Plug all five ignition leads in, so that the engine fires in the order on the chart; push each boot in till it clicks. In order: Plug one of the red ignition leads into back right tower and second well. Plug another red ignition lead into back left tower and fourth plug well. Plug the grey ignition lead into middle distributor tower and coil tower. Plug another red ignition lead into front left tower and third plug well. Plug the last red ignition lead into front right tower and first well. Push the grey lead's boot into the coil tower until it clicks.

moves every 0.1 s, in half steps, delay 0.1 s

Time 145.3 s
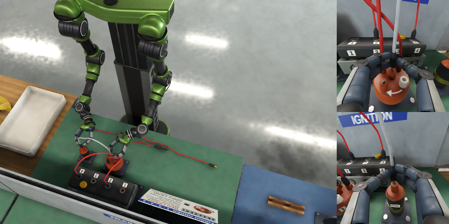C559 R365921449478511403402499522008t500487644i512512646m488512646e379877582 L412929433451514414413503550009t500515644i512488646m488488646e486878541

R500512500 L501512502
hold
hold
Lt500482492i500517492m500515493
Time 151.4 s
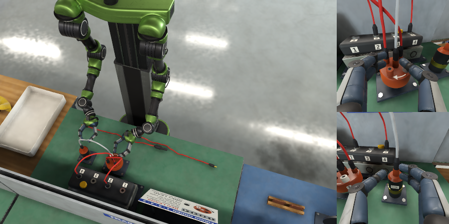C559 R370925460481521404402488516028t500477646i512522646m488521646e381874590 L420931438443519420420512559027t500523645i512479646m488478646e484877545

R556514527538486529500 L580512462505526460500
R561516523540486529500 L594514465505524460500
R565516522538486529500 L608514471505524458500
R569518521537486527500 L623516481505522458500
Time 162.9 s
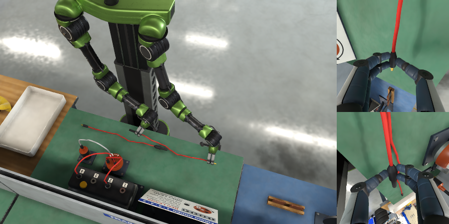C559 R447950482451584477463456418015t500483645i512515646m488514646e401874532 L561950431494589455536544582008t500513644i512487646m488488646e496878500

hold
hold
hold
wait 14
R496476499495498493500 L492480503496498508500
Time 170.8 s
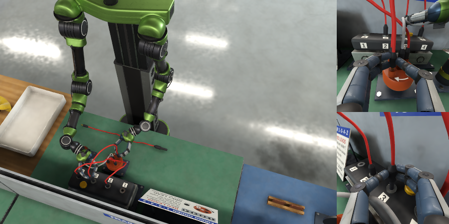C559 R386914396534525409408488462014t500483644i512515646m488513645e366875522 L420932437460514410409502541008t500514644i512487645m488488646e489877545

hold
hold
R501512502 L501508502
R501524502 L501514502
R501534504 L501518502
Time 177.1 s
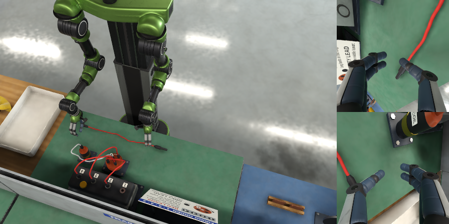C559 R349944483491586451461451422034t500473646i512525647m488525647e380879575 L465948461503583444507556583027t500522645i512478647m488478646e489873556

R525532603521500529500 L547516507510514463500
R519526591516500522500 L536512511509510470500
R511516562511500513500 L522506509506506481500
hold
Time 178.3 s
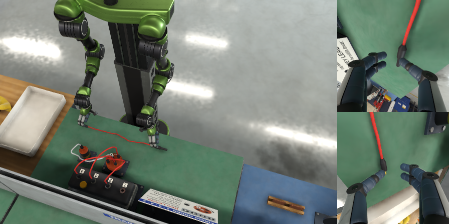C559 R354950503474589463472456415034t500474646i512524647m488525647e379874591 L475951462520584450528544585027t500522645i512478647m488478646e490874552

hold
hold
hold
R499514503511500496500i500499500 L504512501509500497500t500504500i500497500m500497500
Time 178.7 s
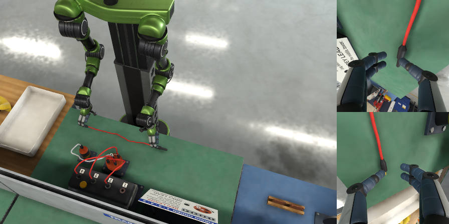C559 R354951503474589463472456415034t500474646i512524647m488525647e378874591 L475951462520584450528544585027t500522645i512478647m488478646e490874552

R499530503523500492500t500505499i500496499m500496499 L506526500521500493500
R498540501530500490500t500502500i500498500m500498500 L508536499532502489500i500497500
R497544499534500488500t500506499i500495499m500495499 L508540497536500488500
R497540499536500488500t500499500i500501500m500500501 L505538496538500487500
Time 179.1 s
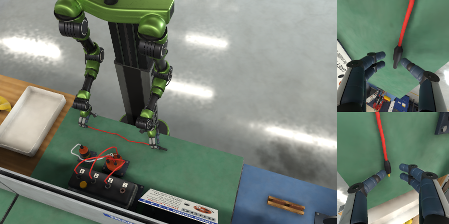C559 R354955503477594473470467410028t500477645i512522647m488522646e378876585 L476955462523588459530534589033t500526645i512475647m488476646e488876548

R497536499534502488500t500499500i500501500m500501500 L501534497534500488500
R499528498525502492500 L499526498525500492500
R500520500 L500520500
R501512502506500498500 L501512502506500498500
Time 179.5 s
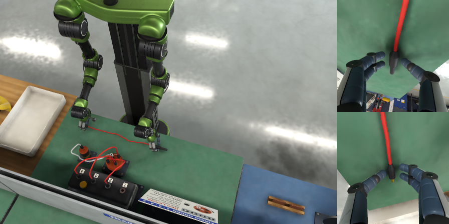C559 R354961503483598490468485406028t500477645i512522646m488523646e376880573 L477961462529593475532515594033t500526645i512475647m488476646e483880536

hold
Lt500501501
Rt500498501
Rt500497502
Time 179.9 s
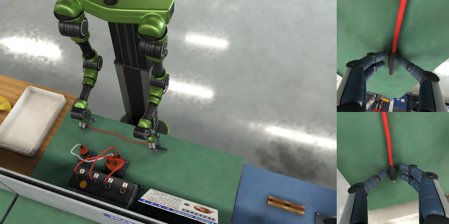C559 R354962503484598491468486406027t500479644i512522646m488523646e376880572 L477961462529593477532514594031t500524644i512475647m488476646e482880535

Rt500496502 Lt500503502
Rt500502501i500495500m500496500 Lt500498501i500505500m500504500
Rt500503501 Lt500497501
Rt500504500i500495500m500496500 Lt500496501i500505500
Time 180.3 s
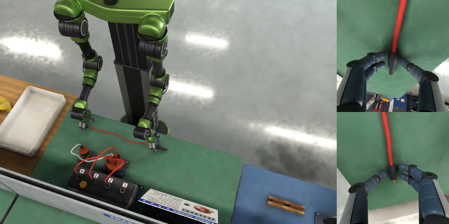C559 R354962504484598491468487406025t500479645i512520647m488521646e376880572 L477961462529593477532513594029t500523645i512477647m488477646e482880535

Rt500504500i500495500m500496500 Lt500496500i500505500m500504500
Rt500504500i500495500m500496500 Lt500496500i500505500m500504500
Rt500503501i500495500m500496500 Lt500496500i500505500m500504500
Rt500503501i500495500m500496500 Lt500496501i500505500m500504501
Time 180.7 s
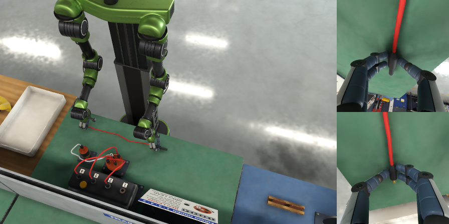C559 R354962504484598491468487406014t500484645i512515647m488516646e376880572 L477961462529593477532513594020t500519645i512482647m488482646e482880535

Rt500498501i500500499m500495500 Lt500502501i500500499m500504501
Ri500500499m500495500 Lt500501500i500502499m500501500
Rt500506498i500494498m500496499 Lt500490496i500510497m500508497
Rt500518493i500485495m500489495 Lt500479491i500519493m500515493
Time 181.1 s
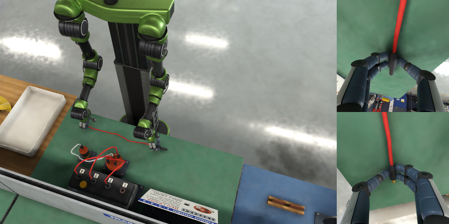C559 R354962503484598491468486406012t500484645i512513646m488513647e376880572 L477961462529593477532514594017t500518645i512484647m488484647e482880535

Rt500527486i500479491m500481491 Lt500472486i500524490m500521490
R500500500496500501500t500527484i500478489m500479489 L500500500496500501500
R502492499492500503500t500526485i500477489 L499492503492500503500
R504480501483500506500t500525486 L497480503483500506500
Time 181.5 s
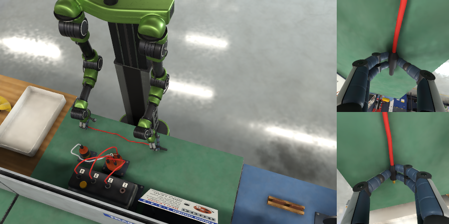C559 R354962503483598491468486406008t500488644i512512646m488513646e376880572 L477962462529593476532515594014t500516644i512484647m488485646e483880535

R507462502470500510500m500478489 L496462506470500510500t500476489i500521491m500518492
R510448505460500514500 L493448511460500514500t500482492i500517493m500514494
R511440507455500516500 L494438513455500516500
R511448507460500514500 L493446511460500514500
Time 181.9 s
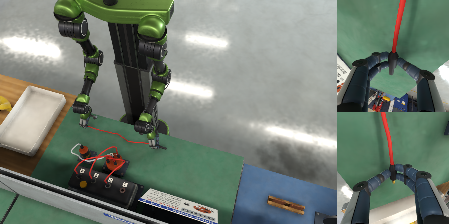C559 R355956503478595476470470410008t500488644i512512646m488513646e377878581 L476956462524589462530531590014t500517644i512484647m488485646e486878543

R507466502 L496464506
hold
hold
R499500498
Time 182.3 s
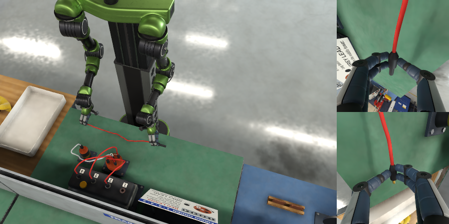C559 R356950503474589463471456415008t500488644i512512646m488513646e377874591 L475950463520584449529544585015t500517644i512484647m488485646e491874553

hold
hold
R501480502493500492500t500524487i500476488 L499480496499496504500
R504460499488504483500 L494458487499492511500
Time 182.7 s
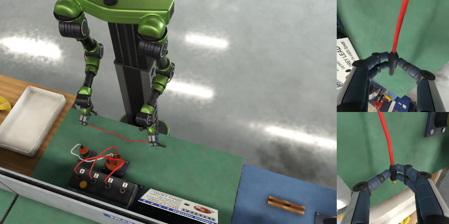C559 R356951503474589463471456415008t500488644i512512646m488513646e377874592 L475950463520584449529544585015t500517644i512484647m488485646e491874553

R507442491480506473500 L481440464499488522500
R513438483476510466500 L469434441500486530500
R521442474472510463500 L457438419500486538500
R528446465469512460500 L451442407500484542500
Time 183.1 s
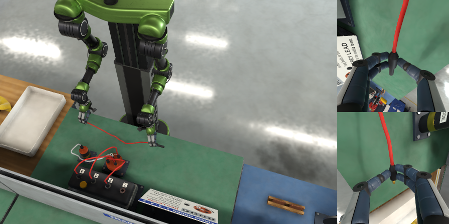C559 R358942501485588454462452421008t500488644i512512646m488513646e383872594 L472941457514586450518547586015t500517644i512484647m488485646e488875552

R538452457469512460500 L449448401500484544500
R546456450469514458500 L446450400499486545500
R556460442469512460500 L447452402497486547500
R562462434469514460500 L446452404498486549500
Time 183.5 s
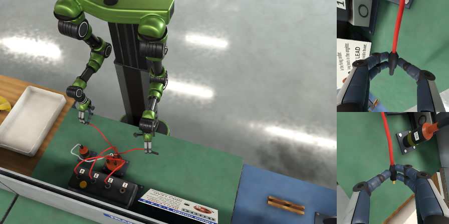C559 R364934494500581441445451432008t500488644i512512646m488513646e389871593 L463933441497587451498549587015t500517644i512484647m488485646e481879540

R568464426469512460500 L448450404496486550500
R570466421471514459500 L448446404497486552500
R572468416471512459500 L449444401496486550500
R574470413472512461500t500523488 L449440401497486552500
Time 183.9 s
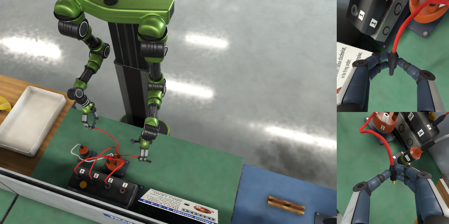C559 R377928480512567427429455446008t500488644i512512646m488513646e385873592 L453924424475582448475547585015t500517644i512484647m488485646e477881523

R574472413472512461500 L451438401494488551500
R572474414472514463500 L452438402495488553500
R569478417472514463500 L453440406497488552500t500480491i500519492m500517493
R565482418472514463500 L456442409497486552500t500481492i500518492m500516493
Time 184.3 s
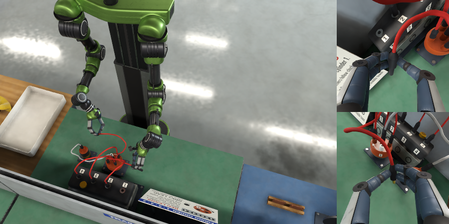C559 R388923466519552417417464458008t500488644i512512646m488513646e378875589 L444914407458571444457539581014t500516644i512484647m488485646e476881510

R564484421472514463500 L457446413497486552500t500478490i500520491m500518492
R560486422472514463500 L459450417497486552500t500476489i500522490m500520491
R559490427472514461500i500475487m500478488 L460456421499488551500t500475487i500524489m500521490
R556494430472512461500 L461460425499488551500
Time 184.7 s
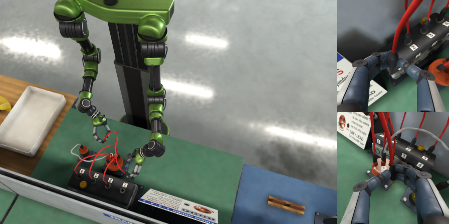C559 R397921454521537410408475469008t500488644i512512646m488513646e374877584 L438907395445558440444528578014t500516644i512484647m488485646e477880502

R550504436472512461500 L466472431501490551500
R544516443472514463500 L471486440501490551500
R531530460476512468500 L479508457502494542500
R519540476481510477500 L487524475501496534500
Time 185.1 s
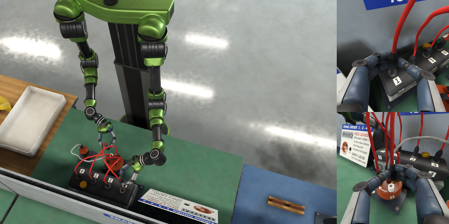C559 R405921443520519404403491478008t500488644i512512646m488513646e371879575 L432903383435542437434510575014t500516644i512484647m488485646e477878493

R507532491488506485500 L494524489t500478489i500522490m500519491
Lt500483494i500517493m500514494
hold
Lt500483493
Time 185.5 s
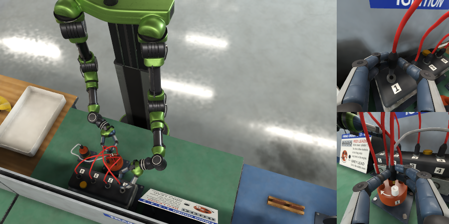C559 R407926441518511402402498482008t500488644i512512646m488513646e370880569 L431906381431534436433502574015t500517644i512484647m488485646e478877489

R501500502 L499498503500498500500
Rt500523489
hold
hold
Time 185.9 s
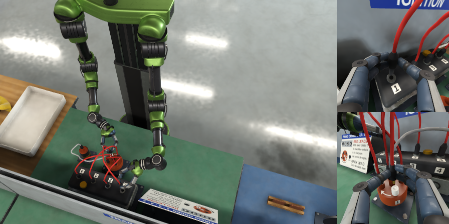C559 R407926441518511402402498482008t500487644i512512646m488513646e370880569 L431906381432534436432502573015t500517644i512484647m488485646e478877490

hold
hold
R498498505 L500496506
hold
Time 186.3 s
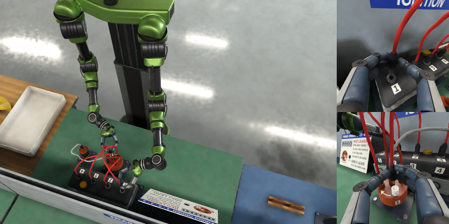C559 R407926441518511402402498482008t500487644i512512646m488512646e370880569 L431906381432534436432502573015t500517644i512484647m488485646e478877490

hold
hold
L499498503
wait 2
R499506503503502501500 L498510501503502501500
R499514503505502502500 L498522501
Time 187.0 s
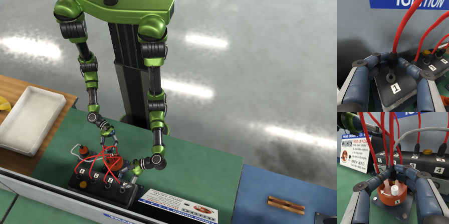C559 R407926441518511402402498482008t500487644i512512646m488512646e370880569 L431906381432534436432502573015t500517644i512484647m488485646e478877490

R499518503 L498532501
R499518503 L500534500
R499516503503500501500 L500526500
R499512503i500475486m500479490 L501518502
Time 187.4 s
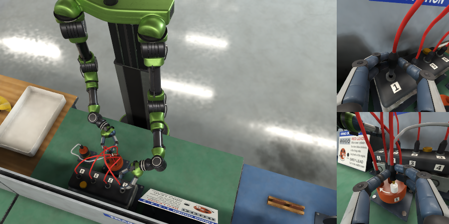C559 R407928441517513402402498483008t500487644i512512646m488512646e370880568 L431910381431535437433501574015t500517644i512484647m488485646e478876489

R499510503 L499512503
R499510503 L499510503
R501512502 L499510503
R501510502 L501510502
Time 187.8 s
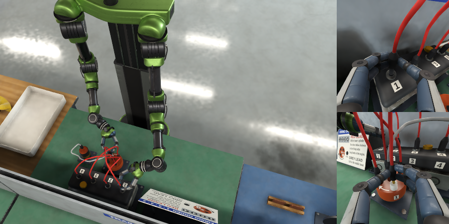C559 R406931441517514402402498483008t500487645i512511646m488512646e370881568 L431913381431535437433501574015t500517644i512484647m488485646e478876488

hold
R499506503
hold
hold
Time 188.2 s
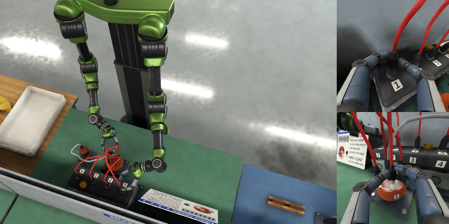C559 R407932441517514402402498483008t500486645i512511646m488512646e370881567 L431915381431535437433501574015t500517644i512484647m488485646e478876487

hold
hold
R499508503 L499510503
R499512503 L499524503
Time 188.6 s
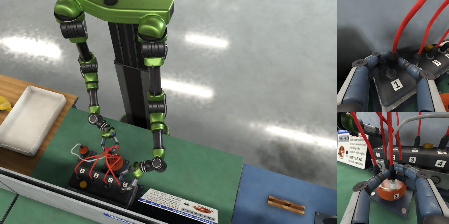C559 R407932441517514402402498483008t500486645i512511646m488512646e370881567 L431915381431535437433501574015t500517644i512484647m488485646e478876487

R499518504 L499534503
R499518504 L499536503
R499520504 L499536503
R499522504 L499540503t500480491i500520491m500516493
